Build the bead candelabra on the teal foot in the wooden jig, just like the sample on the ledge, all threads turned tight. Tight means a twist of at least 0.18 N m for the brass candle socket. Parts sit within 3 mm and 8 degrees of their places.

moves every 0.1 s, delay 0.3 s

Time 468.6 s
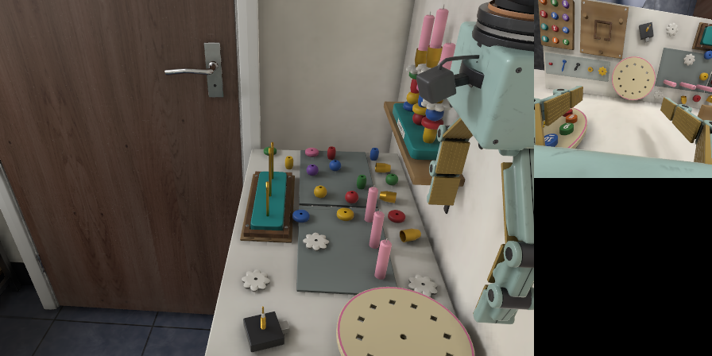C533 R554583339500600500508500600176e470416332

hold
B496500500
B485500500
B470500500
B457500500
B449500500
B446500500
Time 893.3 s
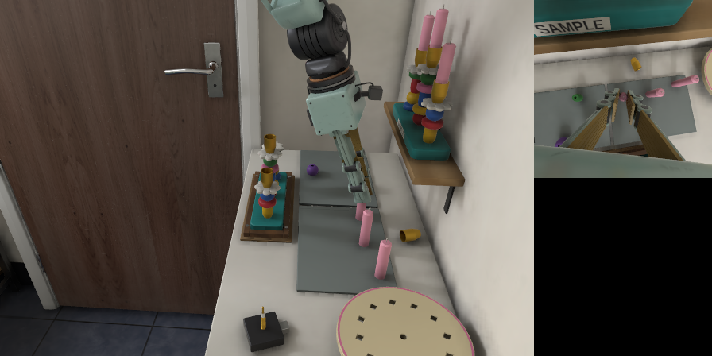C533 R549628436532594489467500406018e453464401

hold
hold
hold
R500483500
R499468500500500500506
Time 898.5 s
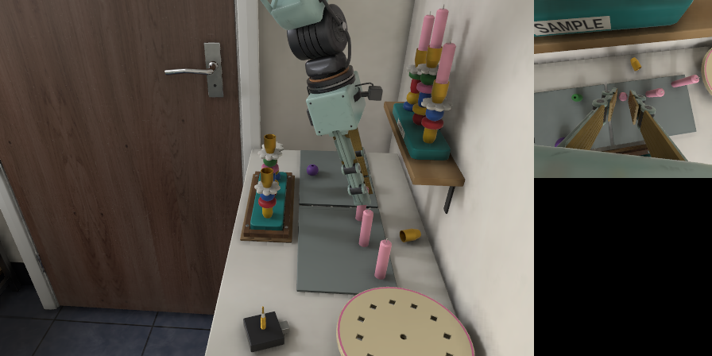C533 R549628436532594489467500406030e453464401

R500483500
R500467500500500500506
R499466500
R500481500
R500494500
hold
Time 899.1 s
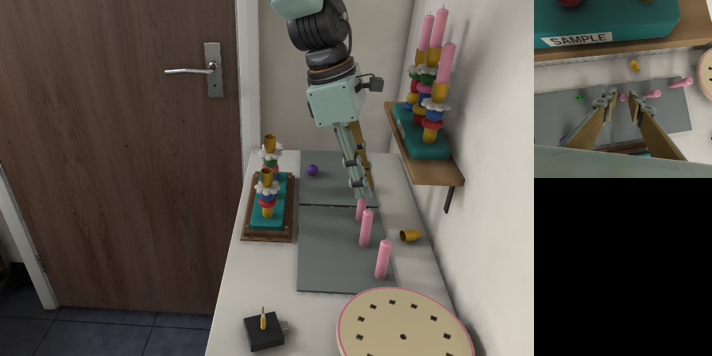C533 R549619436533594489467501406034e449457399

hold
hold
hold
hold
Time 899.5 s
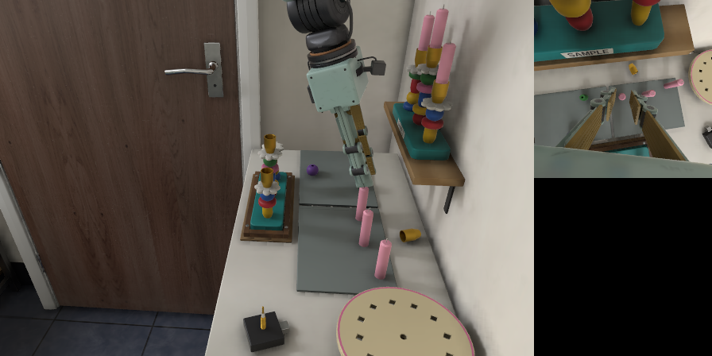C533 R549616436532594489467500406036e449456399

R500515500
R500529500
R501533500
R500522500
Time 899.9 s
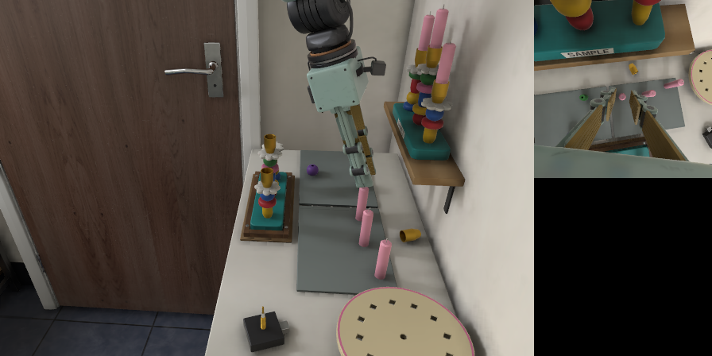C533 R549617436532594489467500406036e449458399

R500510500
hold
hold
R500499500500500500478
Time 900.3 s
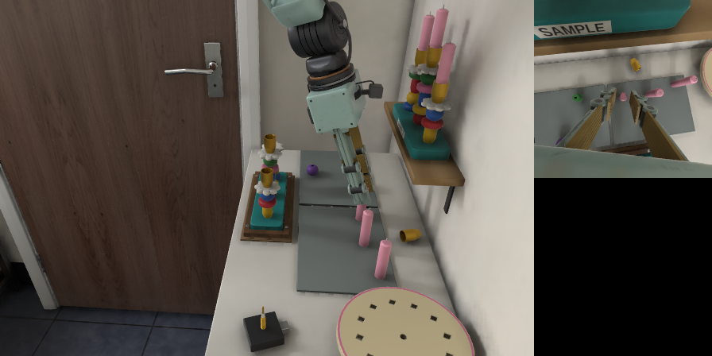C533 R549628436532594489467500406036e453464401

hold
hold
hold
hold
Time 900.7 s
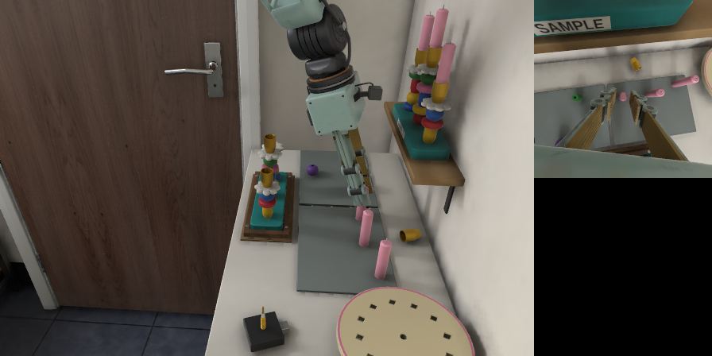C533 R549628436532594489467500406019e453464401

hold
R500501500500500500493
R500501500500500500504
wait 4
R500491500
R500484500
R499490500
R500504500
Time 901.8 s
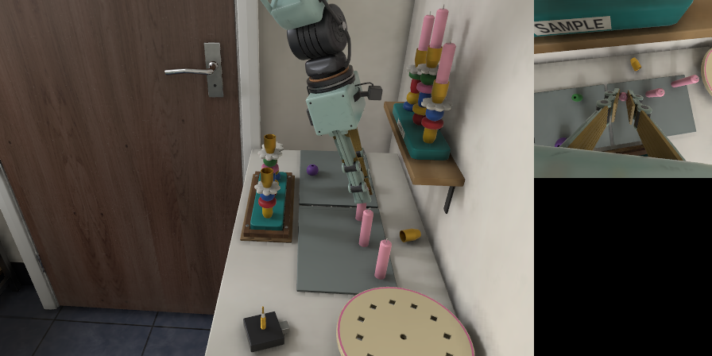C533 R550627436533594489467500406018e452463401

R501512500
R500509500
R500506500
hold
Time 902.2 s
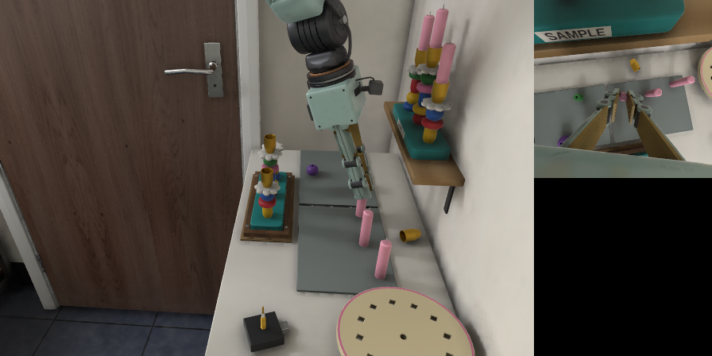C533 R549626436532594488467500406018e452463401

hold
hold
R500500500500500500511
hold
hold
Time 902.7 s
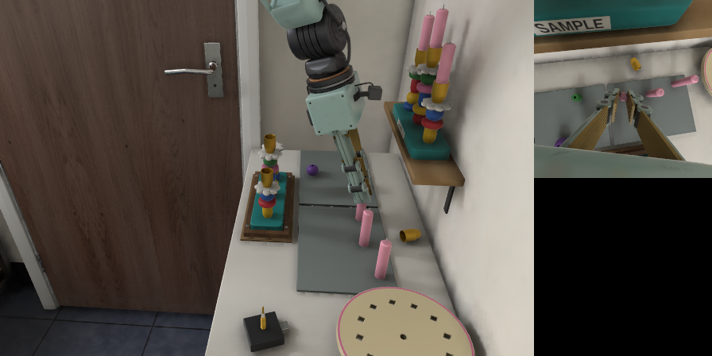C533 R549628436532594489467500406018e453464401

hold
hold
hold
hold
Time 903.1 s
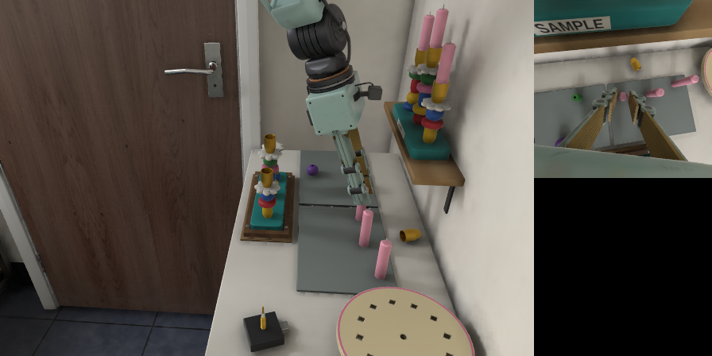C533 R549628436532594489467500406030e453464401

hold
hold
hold
hold
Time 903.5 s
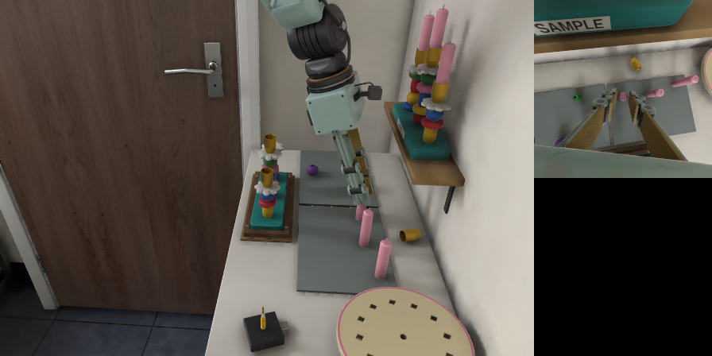C533 R549628436532594489467500406030e453464401

R500483500
R500468500500500500506
R499467500
R500481500
R500493500
hold
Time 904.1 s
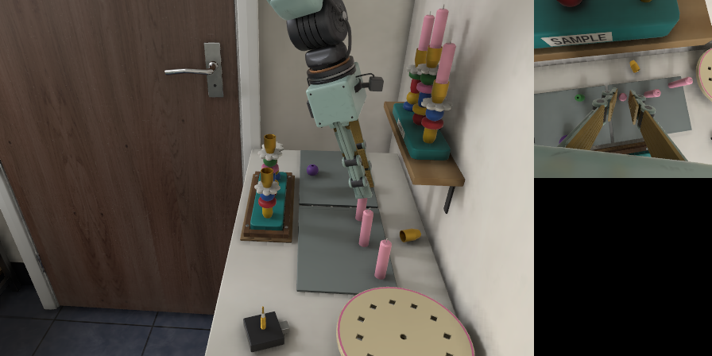C533 R549619436533594489467501406030e449457399

hold
hold
hold
hold
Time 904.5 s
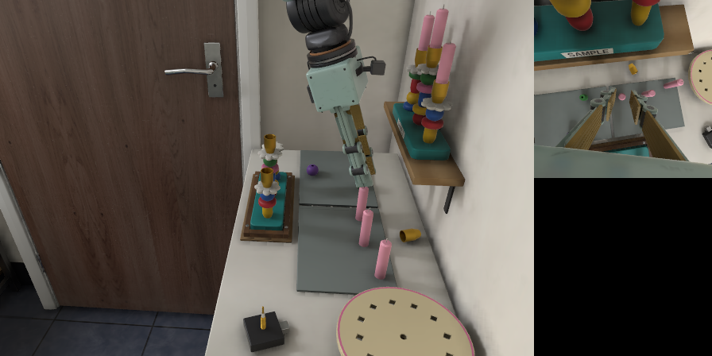C533 R549616436532594489467500406036e449456399

R501515500
R501530500
R501533500
R499522500
R500510500
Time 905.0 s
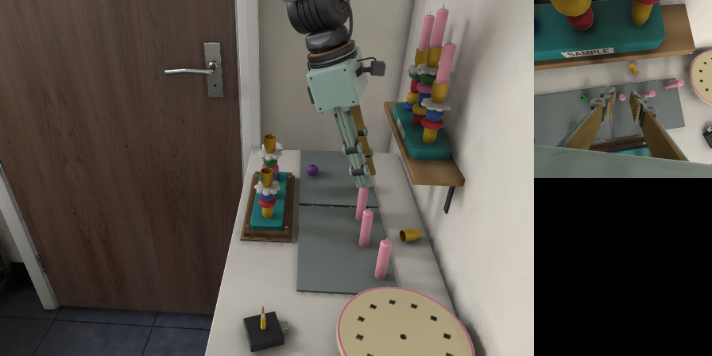C533 R549620436532594489467500406036e451460400

R500505500
hold
R499499500500500500478
R500500500
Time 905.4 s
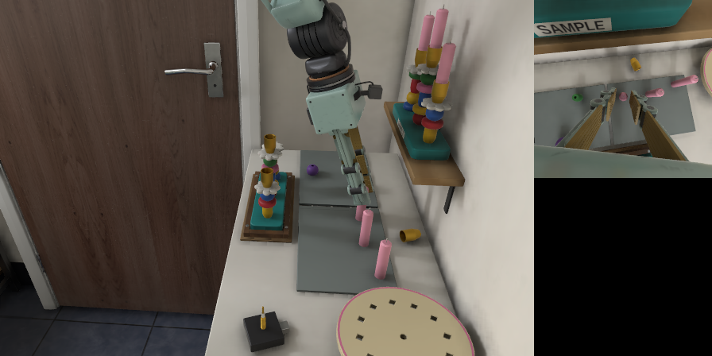C533 R550628436532594488467500406036e453464401

hold
hold
hold
hold
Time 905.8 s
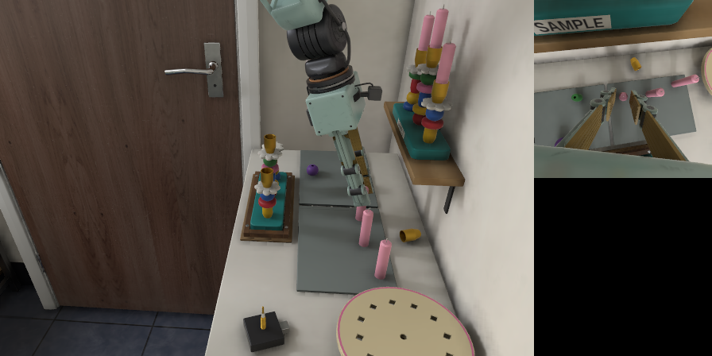C533 R549628436532594488467500406023e453464401

hold
R500500500500500500493
R500500500500500500504
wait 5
R500491500
R500484500
R499490500
